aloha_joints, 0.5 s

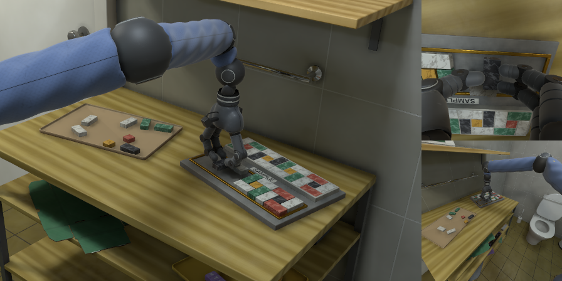R joints 113 36 -125 70 -76 24 41, 929 -436 51, -1 1 -100, 18 98 1, 20, tips 0 -22 159, 15 20 160, -15 20 160. Torso joints 540. Base. Camera -149 -1284 793, 69 57 -44, 66 -75 5
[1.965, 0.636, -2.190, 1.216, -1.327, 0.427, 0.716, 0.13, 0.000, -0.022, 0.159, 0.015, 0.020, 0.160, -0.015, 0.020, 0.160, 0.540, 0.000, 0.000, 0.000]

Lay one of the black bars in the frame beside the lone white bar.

[1.941, 0.639, -2.186, 1.215, -1.309, 0.413, 0.721, 0.03, 0.000, -0.020, 0.158, 0.015, 0.017, 0.159, -0.015, 0.018, 0.159, 0.540, 0.000, 0.000, 0.000]
